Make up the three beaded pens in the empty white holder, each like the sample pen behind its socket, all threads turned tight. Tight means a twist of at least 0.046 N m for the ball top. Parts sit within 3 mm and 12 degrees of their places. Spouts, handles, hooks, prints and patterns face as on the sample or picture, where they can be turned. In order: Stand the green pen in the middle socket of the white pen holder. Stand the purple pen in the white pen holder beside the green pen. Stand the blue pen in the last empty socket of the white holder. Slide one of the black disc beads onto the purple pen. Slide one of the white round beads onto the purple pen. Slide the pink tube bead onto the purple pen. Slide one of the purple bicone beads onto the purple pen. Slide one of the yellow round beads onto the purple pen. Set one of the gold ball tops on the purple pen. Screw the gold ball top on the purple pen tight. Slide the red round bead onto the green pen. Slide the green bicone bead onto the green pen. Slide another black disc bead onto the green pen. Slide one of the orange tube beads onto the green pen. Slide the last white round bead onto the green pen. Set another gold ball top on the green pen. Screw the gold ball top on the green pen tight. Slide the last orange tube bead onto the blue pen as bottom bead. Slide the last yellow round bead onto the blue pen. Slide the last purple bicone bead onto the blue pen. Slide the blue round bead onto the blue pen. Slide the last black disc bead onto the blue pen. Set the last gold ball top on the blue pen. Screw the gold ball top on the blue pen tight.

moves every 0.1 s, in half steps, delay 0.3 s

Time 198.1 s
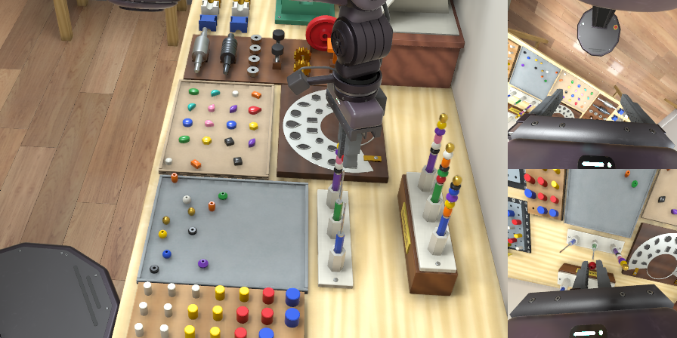C544 R541688448502600490475510596014e469601439 L431632524500600500457500590110e376540579

R496496499487500499500
R496498499494500499500
hold
hold
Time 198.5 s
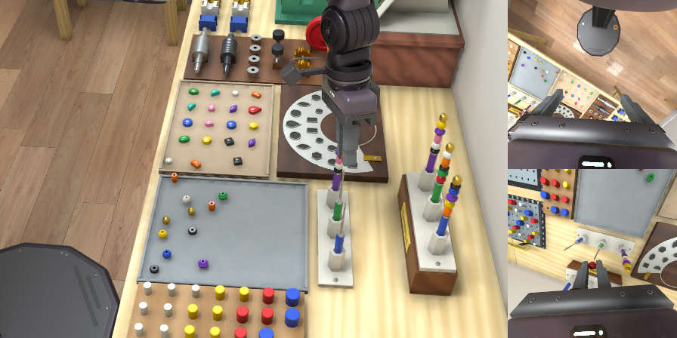C544 R541687448507596475476526593014e470600442 L431632524500600500457500590110e376540579

R494496501
hold
hold
hold
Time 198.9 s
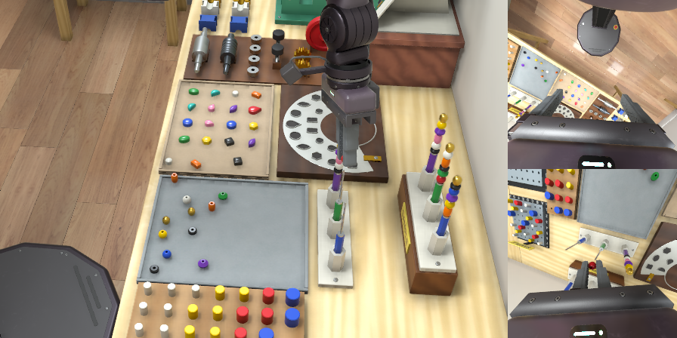C544 R541688448507596473476528593014e470600442 L431632524500600500457500590110e376540579

hold
R496498501
hold
R496498501
hold
R496498501
hold
R496500501
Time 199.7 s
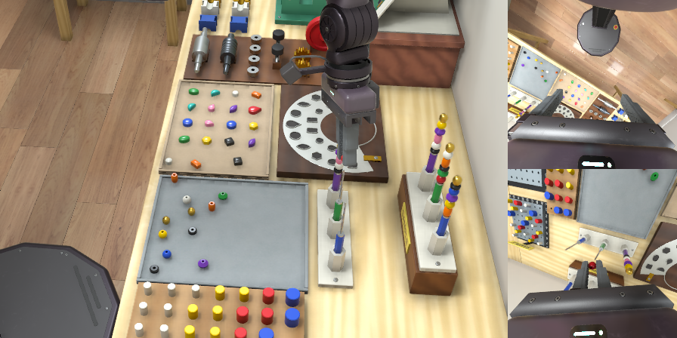C544 R541688448507596473476528593014e470600442 L431632524500600500457500590110e376540579

R496506499
R496514499
R496518499
R496516501
R496514501
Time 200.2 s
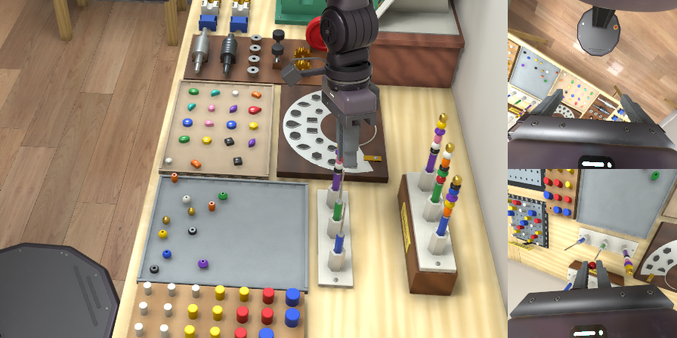C544 R541690448507596473476528593014e470601442 L431632524500600500457500590110e376540579

R496512501
R496510501
R494510501
R494510501
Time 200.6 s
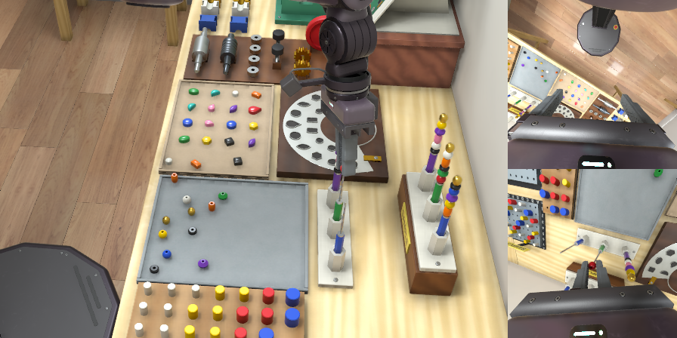C544 R541694447507596473476528593014e470603443 L431632524500600500457500590110e376540579

R496506499
R496502501
hold
hold
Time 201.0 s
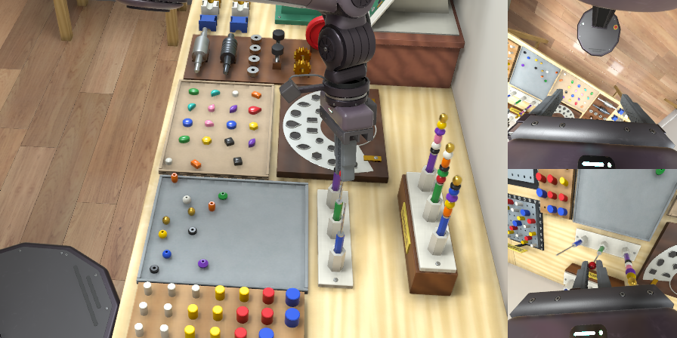C544 R541696447507596473476528593014e470605443 L431632524500600500457500590110e376540579

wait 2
R496498499502500500509
R496498501506500501500
R494498501511500504500
R494500499517500504500
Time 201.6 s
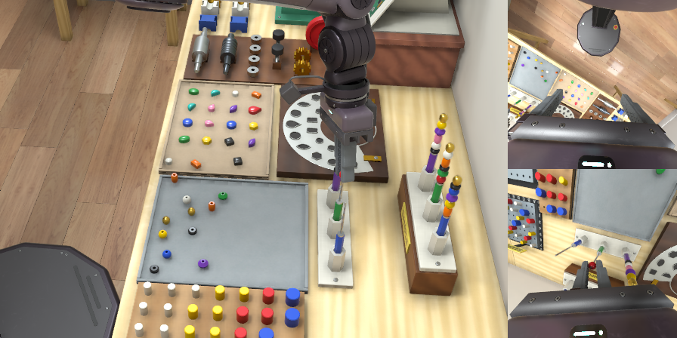C544 R541696448507596473476528593014e470605443 L431632524500600500457500590110e376540579

R496502501522500505500
R496502501524500507500
R495506503522500505500
R495512503517500504500
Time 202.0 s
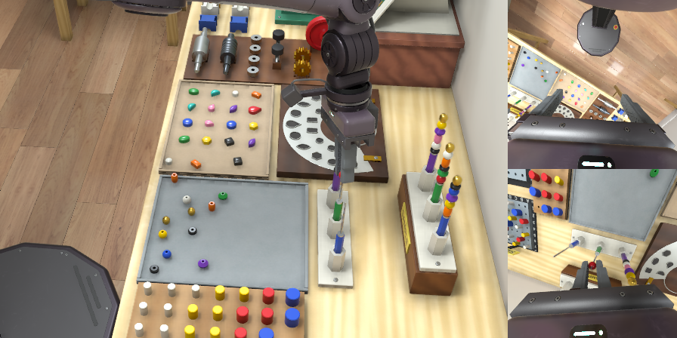C544 R541697448505599483476517595014e470606440 L431632524500600500457500590110e376540579

R494520501511500504500
R494528501506500501500
R494532501
R494534499
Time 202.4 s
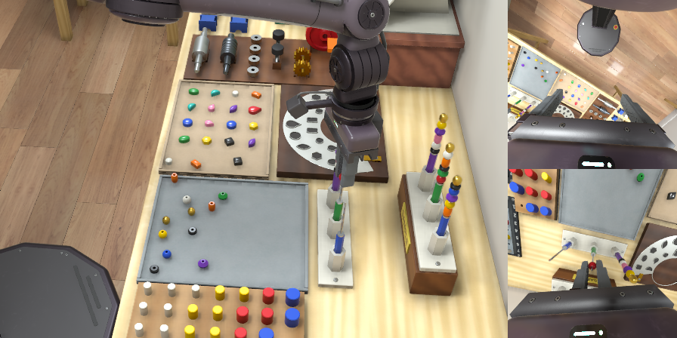C544 R541699448500600498475502597014e470609441 L431632524500600500457500590110e376540579

R494528501500500500500
R494520501
R494512501
R494506501e503504514
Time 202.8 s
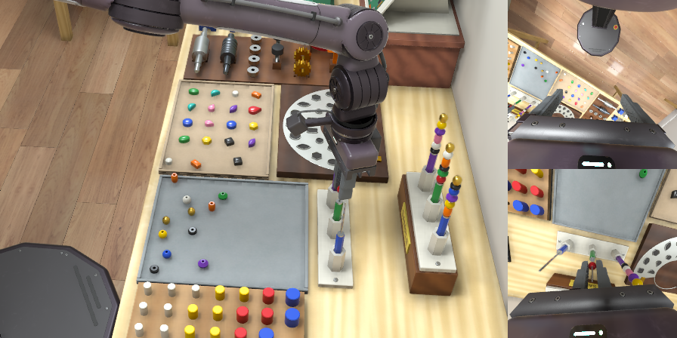C544 R541708448500600500475500597014e470613443 L431632524500600500457500590110e376540579

hold
hold
hold
hold
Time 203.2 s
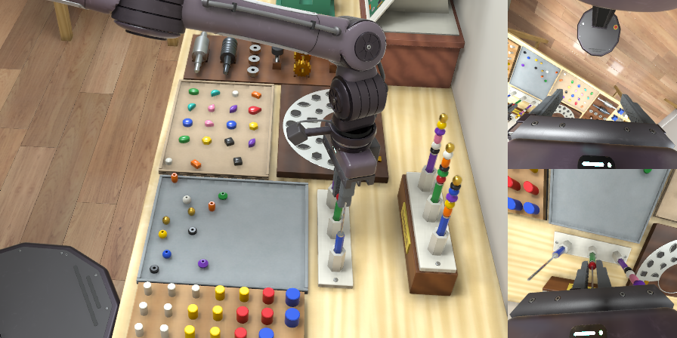C544 R541710448500600500475500597014e470614444 L431632524500600500457500590110e376539579

hold
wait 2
R492496502
hold
hold
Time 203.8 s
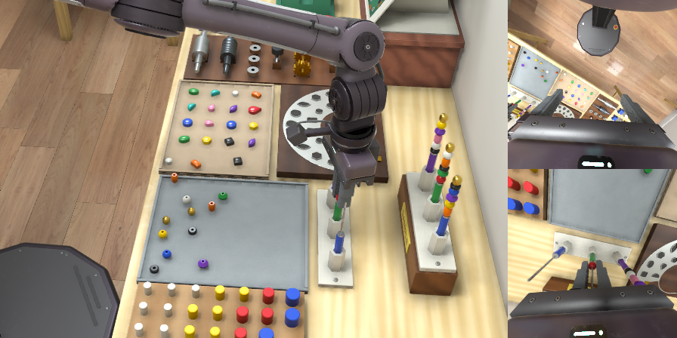C544 R541710448500600500475500597014e470614444 L431632524500600500457500590110e376539579

hold
R494498501500500500511
hold
hold
hold
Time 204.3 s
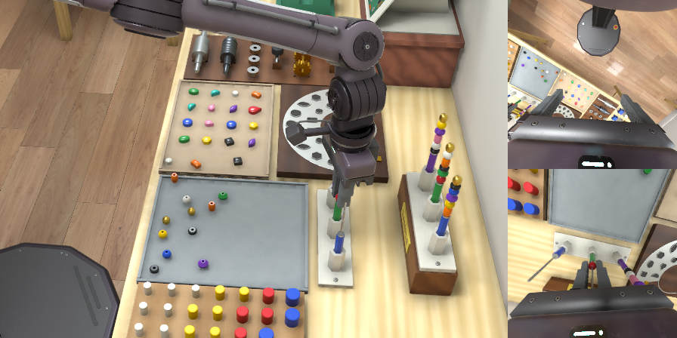C544 R541710448500600500475500597014e470614443 L431632524500600500457500590110e376539579

hold
hold
R494488501
R494472501
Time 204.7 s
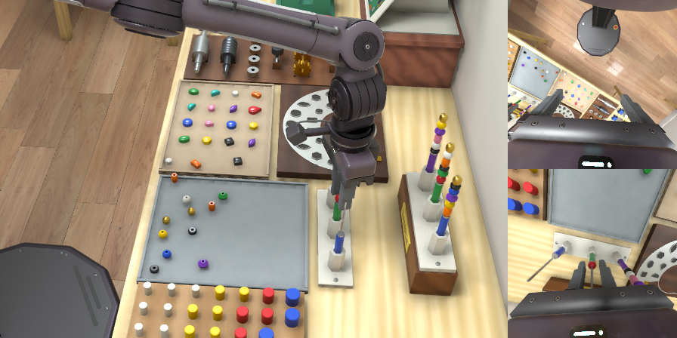C544 R541710448500600500475500597025e470614443 L431632524500600500457500590110e376539579

R494446501
R492422500
R481422505500496500500
R460444513500490500500
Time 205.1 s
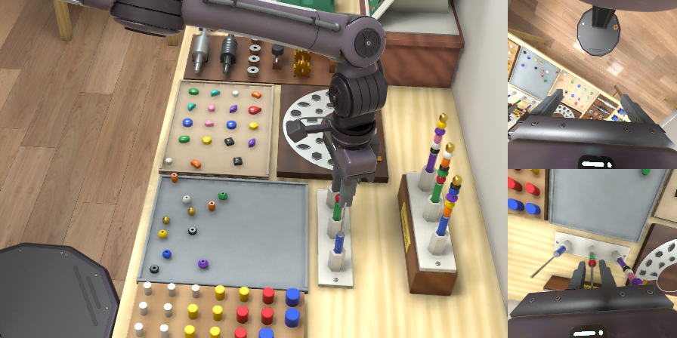C544 R541704448500600500475500597025e470610441 L431632524500600500457500590110e376539579

R441482522500484500500
R427520529500480500500
R417544534500476500500
R418550537500476500500e482506465
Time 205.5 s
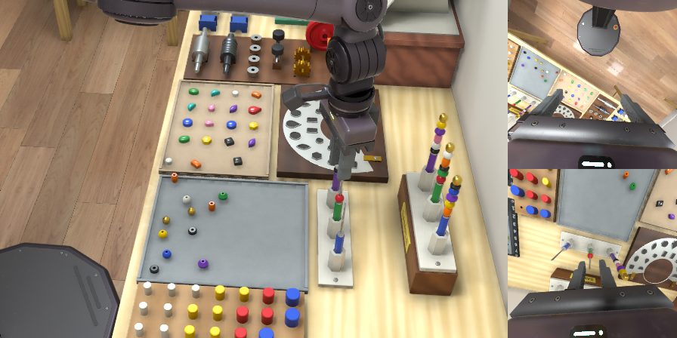C544 R536692450501600500470500595025e465603429 L431632524500600500457500590110e376539579

R416550536500476502500e486506475
R416548536500474502500
R416550536500474500500
R418548536500476500500
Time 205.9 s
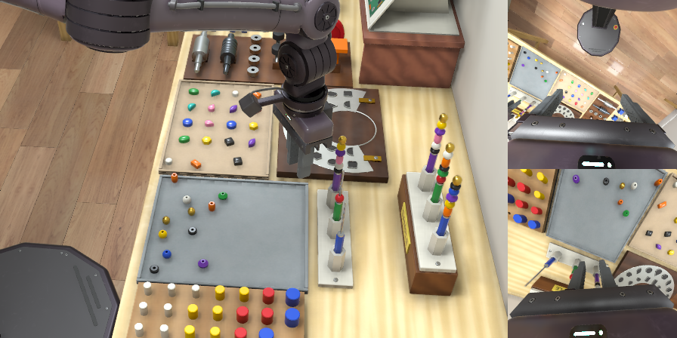C544 R519702457501600500453500588025e460604419 L431632524500600500457500590110e377539579

R419552533500478500500
R427554529500478500500
R442550524500482500500
R466542514502490500500
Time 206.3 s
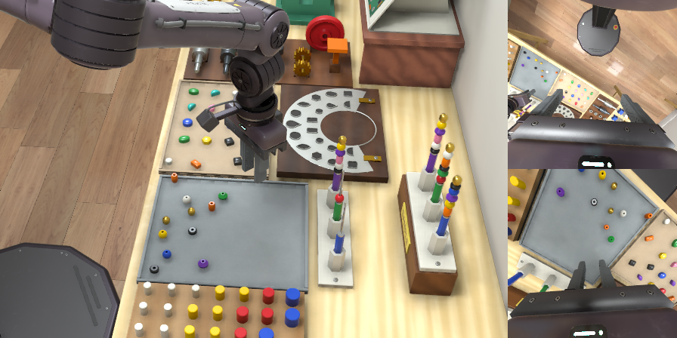C544 R499715466500600500436501577025e458608416 L431632524500600500457500590110e377539579

R485528508
hold
hold
hold
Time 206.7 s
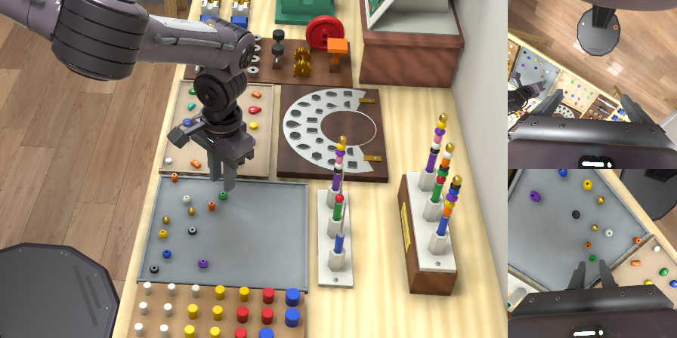C544 R491724469500600500429500571025e459612417 L431632524500600500457500590110e377539579

hold
R498498500
hold
hold
hold
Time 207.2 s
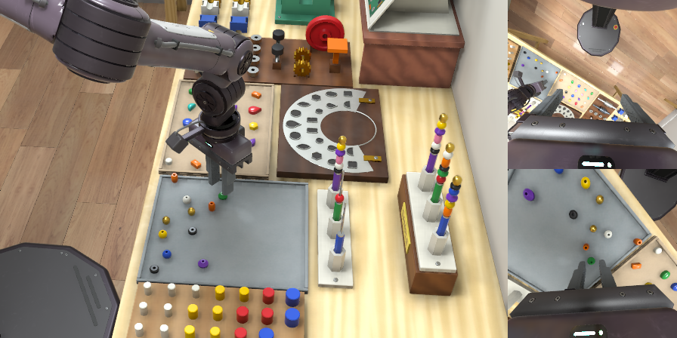C544 R491725469500600500429500571025e459612417 L431632524500600500457500590110e377539579

hold
R498498500
R500500500
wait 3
R498510500
R500522500
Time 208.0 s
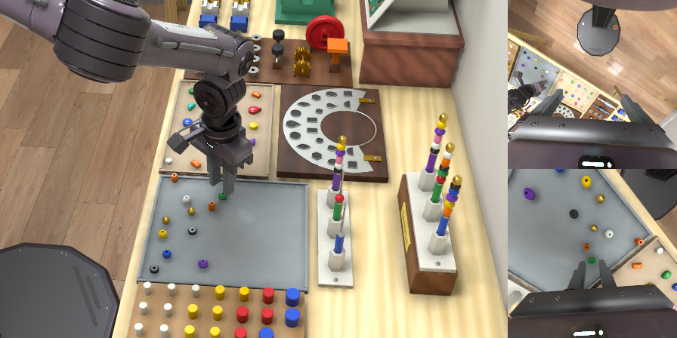C544 R491725469500600500429500571025e459612418 L431632524500600500457500590110e377539579

R500528500498500500500e513508522
R500526500
R500514502
hold
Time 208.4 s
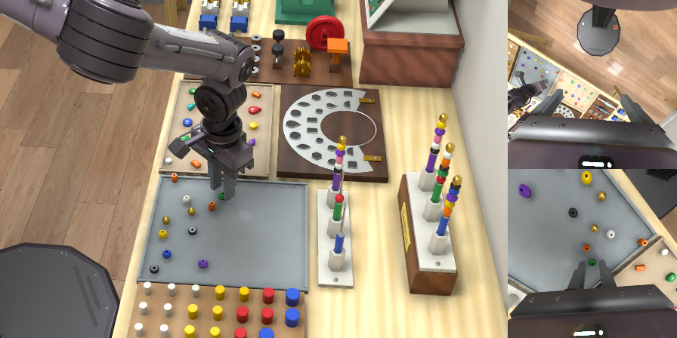C544 R491730469500600500429500571025e460613420 L431632524500600500457500590110e376539579

hold
R498496499500500500487
R498498500
hold
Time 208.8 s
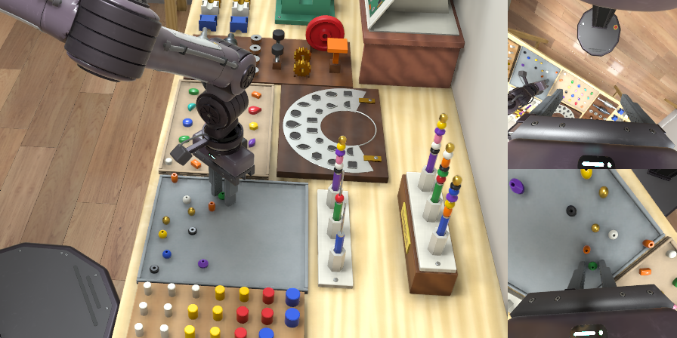C544 R491732469500600500429500571025e461614421 L431632524500600500457500590110e376540579

hold
hold
hold
hold
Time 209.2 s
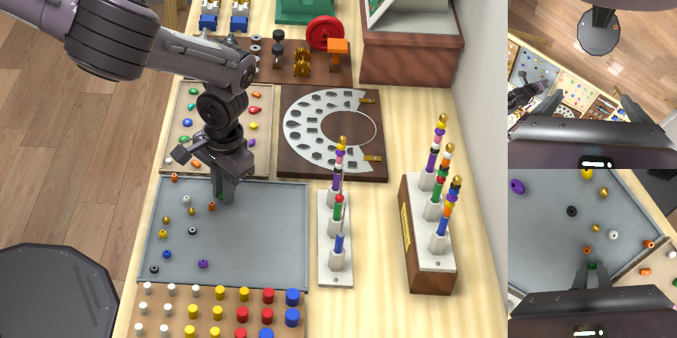C544 R492732469500600500429500571016e461614421 L431632524500600500457500590110e376540579

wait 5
R496482501
R500462500
R511438493
R524422488
R543422480
R561432471
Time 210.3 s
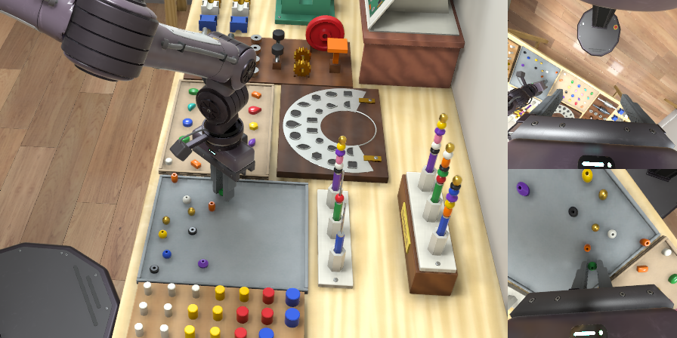C544 R493724468500600500429500571016e459611418 L431632524500600500457500590110e376540579

R568438468e506476507
R571438469e509474512
R571436469e513478520
R568436468e517482527
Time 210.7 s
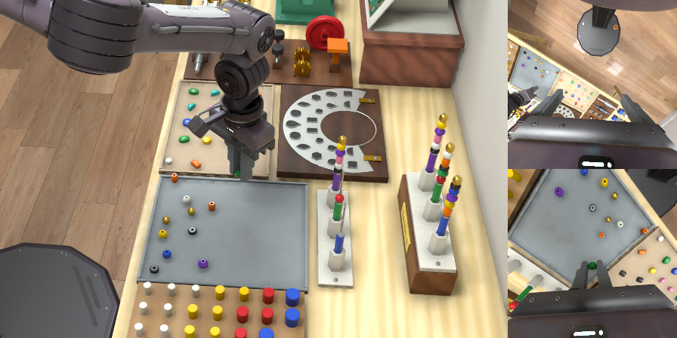C544 R504710463500600500429500571016e458606416 L431632524500600500457500590110e376540579

R568438468e520482534
R570442467e525484546
R575454470e531488561
R578466474e537498582
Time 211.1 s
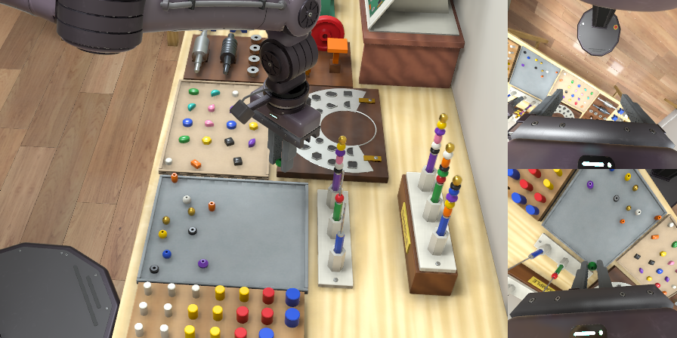C544 R520697456499600500429500571016e461601421 L431632524500600500457500590110e376539579

R561482482e533508581
R541494490500500498500
R518498496
R501496498
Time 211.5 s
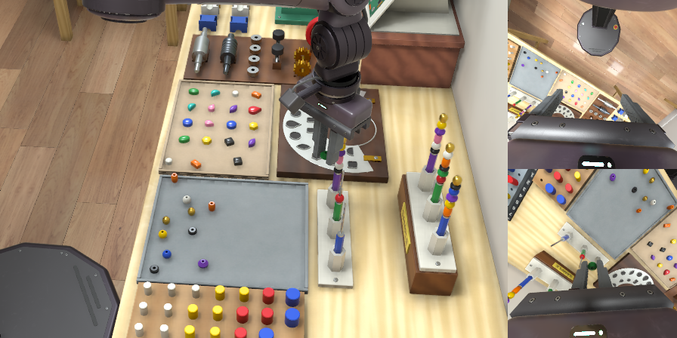C544 R539688449499600500429499570016e468600435 L431632524500600500457500590110e376539579

hold
hold
hold
hold
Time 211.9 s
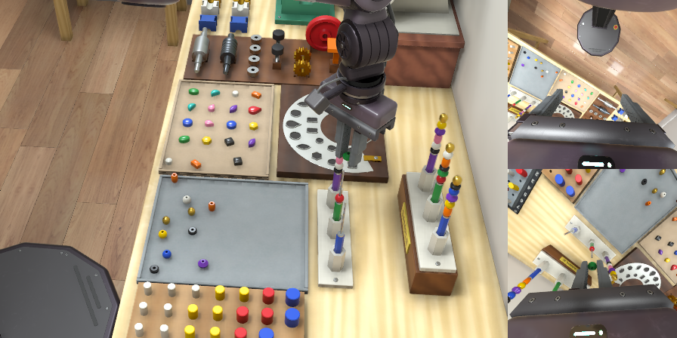C544 R542687449500600500429500570016e469601439 L431632524500600500457500590110e376540579

hold
hold
hold
hold
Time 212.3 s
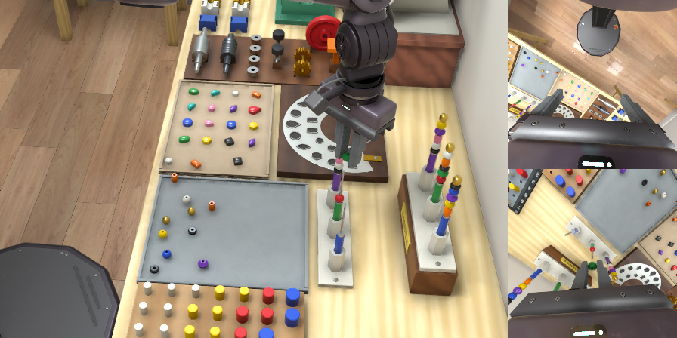C544 R542688449500600500429500570016e469601439 L431632524500600500457500590110e376540579

R492496500
hold
R492498502
hold
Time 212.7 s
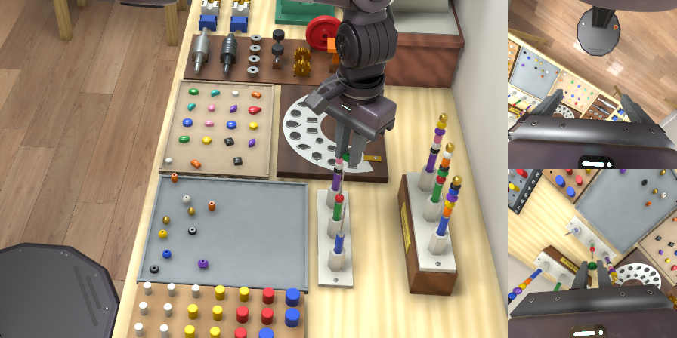C544 R541687448500600500429500570016e469601439 L431632524500600500457500590110e376540579

hold
hold
R493506497
R491516496
R491520498
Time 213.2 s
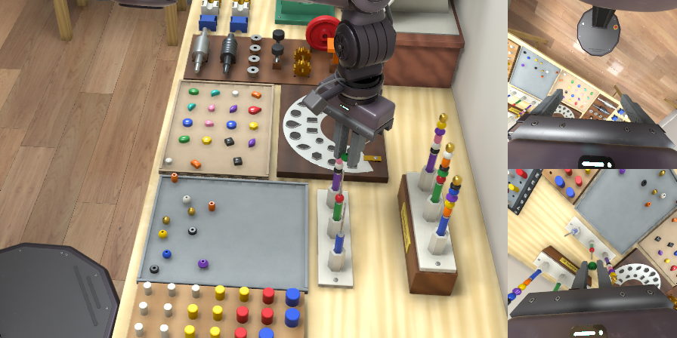C544 R541688449500600500429500570016e469601438 L431632524500600500457500590110e376540579

R494518499
R496514501
R494514501
R494524501
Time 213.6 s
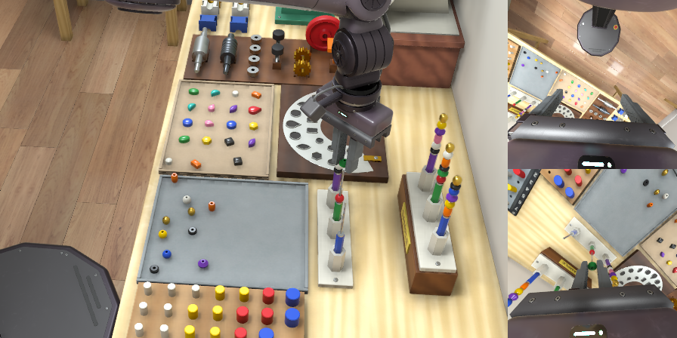C544 R540691448500600500429500570016e469603438 L431632524500600500457500590110e376540579

R496534501
R496540501
R494542501
R494534499
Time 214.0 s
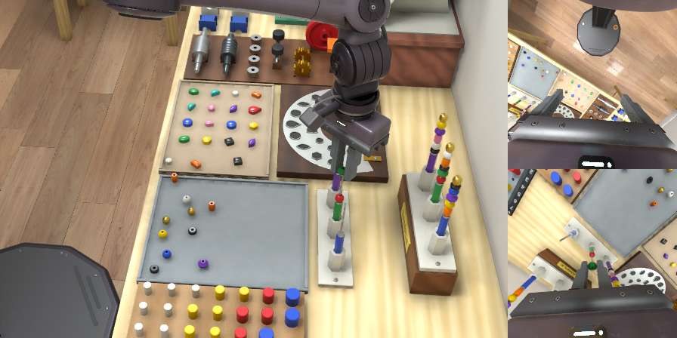C544 R541698448500600500429500571016e469606439 L431632524500600500457500590110e376540579

R494524499
R496510501
hold
R494498501
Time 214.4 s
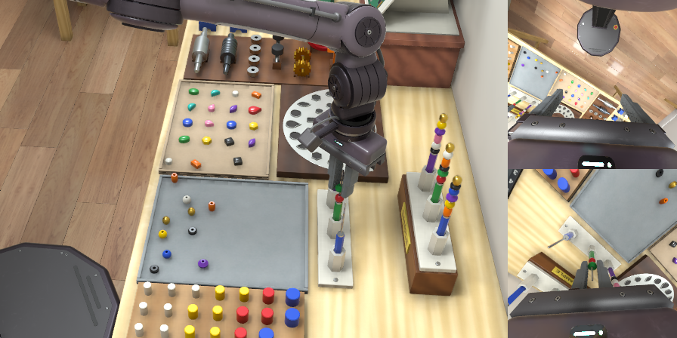C544 R540705448500600500429500571016e470611441 L431632524500600500457500590110e376540579

hold
hold
R494498501500500500510
R494498501500500500509
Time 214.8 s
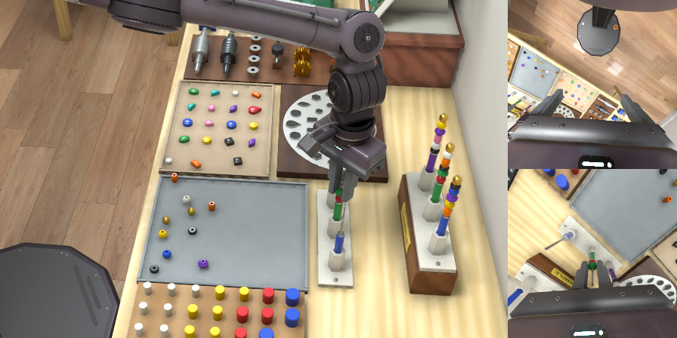C544 R541706448500600500429500570016e470611441 L431632524500600500457500590110e376540579

hold
hold
hold
hold
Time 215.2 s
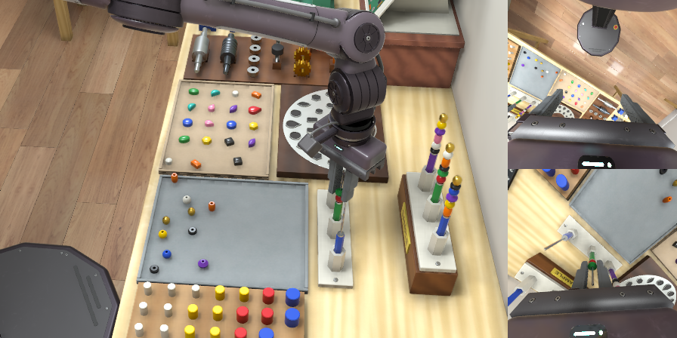C544 R541706448500600500429500570017e470611441 L431632524500600500457500590110e376540579

R494488501
R494470501
R494444501
R494418501
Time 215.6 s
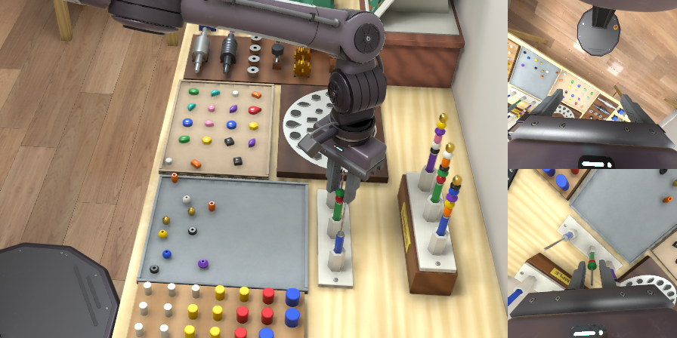C544 R541705448500600500429500570025e470611441 L431632524500600500457500590110e376540579

R473430500
R436476500
R411516498
R403536500
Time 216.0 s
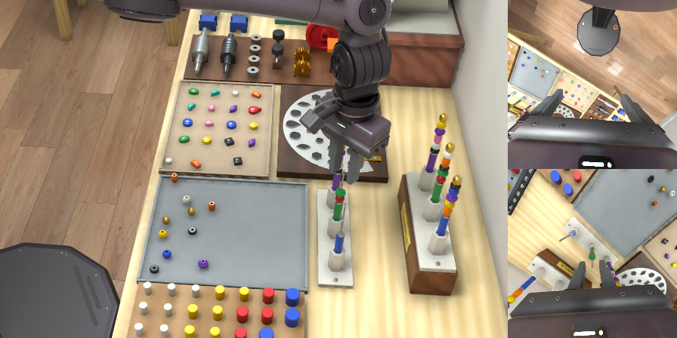C544 R539692448500600500429500570025e468603434 L431632524500600500457500590110e376540579

R404544502e460510435
R405546506
R405546506
R404546504
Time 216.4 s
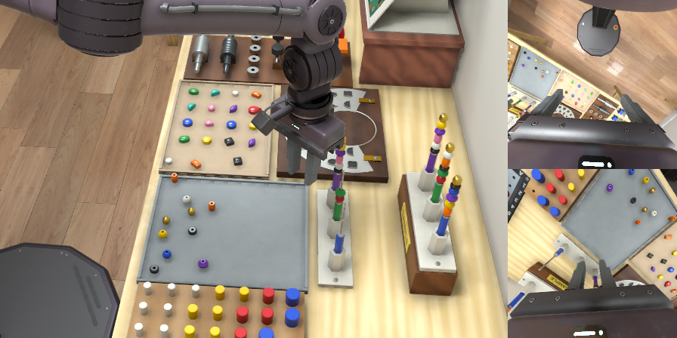C544 R516700448500600500429500571025e457604415 L431632523500600500457500590110e376539579

R406544501
R403546500
R405548499
R412552502
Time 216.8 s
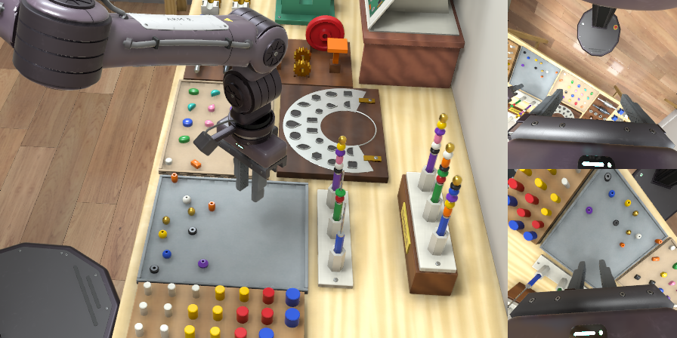C544 R496711448500600500429500571025e448607405 L431632524500600500457500590110e377539579

R433550501
R461542501
R482528502
hold
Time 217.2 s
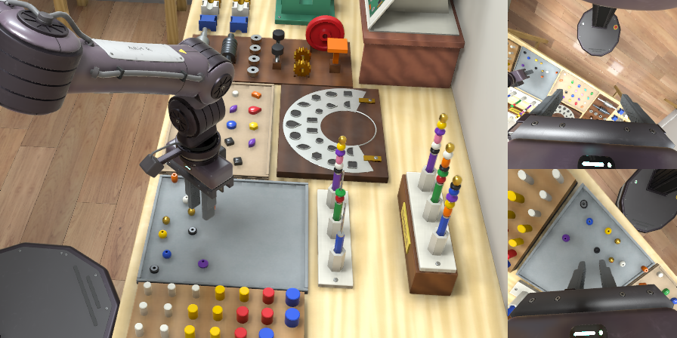C544 R479722448500600500429500571025e443610400 L431632524500600500457500590110e377539579

hold
hold
R496498501
hold
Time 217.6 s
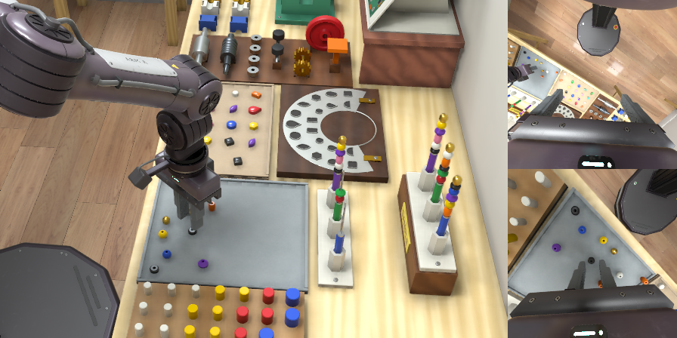C544 R478725448500600500429500571025e443610400 L431632524500600500457500590110e377539579

hold
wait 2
R498498500
R500498502
hold
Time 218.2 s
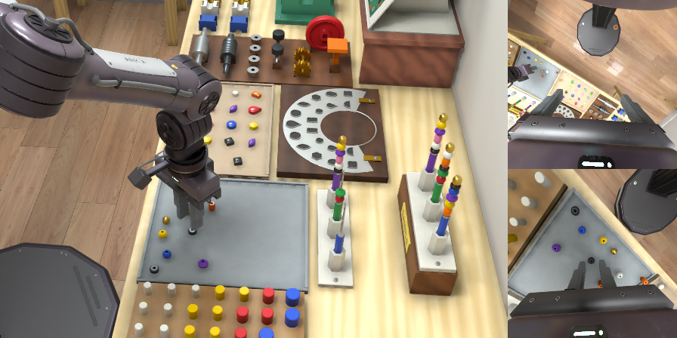C544 R478725448500600500429500571025e443611400 L431632524500600500457500590110e377539579

hold
R498498500
hold
R498500500
R498512500
R498524499
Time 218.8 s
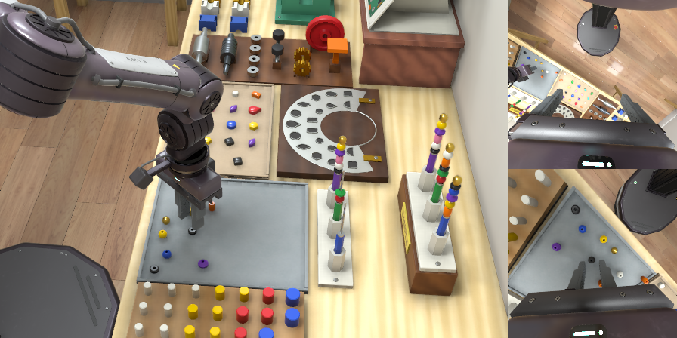C544 R479725448500600500429500571025e443611401 L431632524500600500457500590110e377539579

R500528498
R500526500
R498514500
R498502500
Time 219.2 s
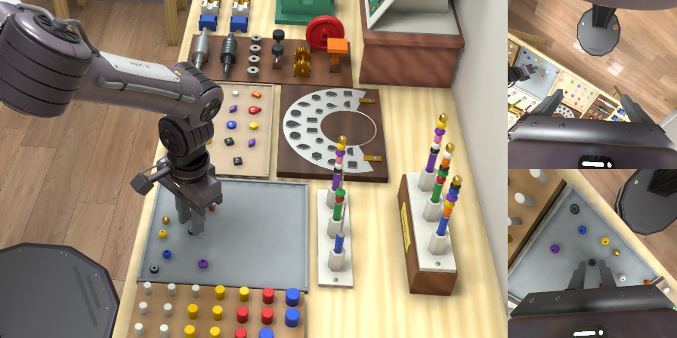C544 R479730448500600500429500570025e445612402 L431632524500600500457500590110e377539579

hold
R496498501500500498485
hold
hold
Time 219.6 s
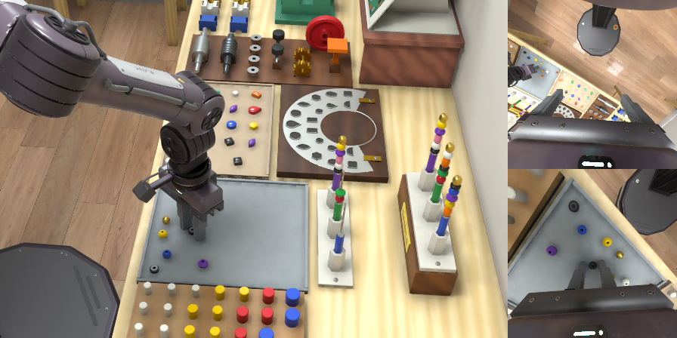C544 R479732448500600500429500570025e446612403 L431632524500600500457500590110e377539579

hold
hold
hold
R498498500
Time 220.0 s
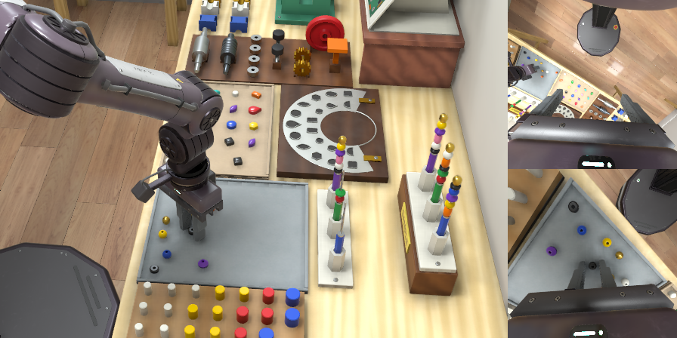C544 R479732448500600500429500571016e446612403 L431632524500600500457500590110e377539579

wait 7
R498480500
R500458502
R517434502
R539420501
